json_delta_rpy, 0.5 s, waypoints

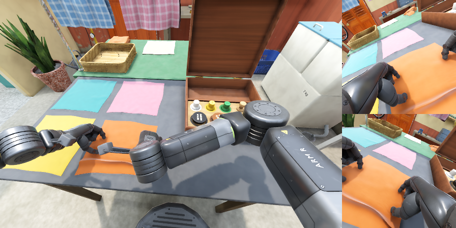R 348 140 815, 0 28 -96, 100 1 0, 29, tips 15 16 125, 15 78 126, 6 43 74, -10 40 66, -21 39 59. L 361 314 815, 0 -27 -96, -100 0 0, 30, tips 15 -16 124, 15 -77 125, 6 -43 74, -10 -40 66, -21 -39 59. Base. Head 5 42. Camera 139 9 1284, 64 6 -76, 9 -100 -1

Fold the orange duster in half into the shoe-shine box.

{"right": {"position": {"x": -0.3, "y": -0.3, "z": -3.6}, "rotation": {"roll": -0.2, "pitch": 0.4, "yaw": 0.1}, "grip": 0.16, "thumb": {"thumb_x": -0.3, "thumb_y": 11.2, "thumb_z": -0.9}, "index": {"index_x": 0.7, "index_y": -11.4, "index_z": -0.2}, "middle": {"middle_x": 0.0, "middle_y": 0.0, "middle_z": -0.7}, "ring": {"ring_x": -0.1, "ring_y": 0.2, "ring_z": 0.0}, "little": {"little_x": 0.4, "little_y": 0.0, "little_z": -0.4}}, "left": {"position": {"x": -1.1, "y": -0.2, "z": -3.8}, "rotation": {"roll": 0.0, "pitch": 0.4, "yaw": 0.0}, "grip": 0.17, "thumb": {"thumb_x": 0.0, "thumb_y": -11.3, "thumb_z": -0.1}, "index": {"index_x": 0.2, "index_y": 10.8, "index_z": -0.2}, "middle": {"middle_x": 0.0, "middle_y": 0.1, "middle_z": -0.7}, "ring": {"ring_x": -0.1, "ring_y": -0.1, "ring_z": -0.2}, "little": {"little_x": 0.2, "little_y": -0.1, "little_z": -0.8}}}
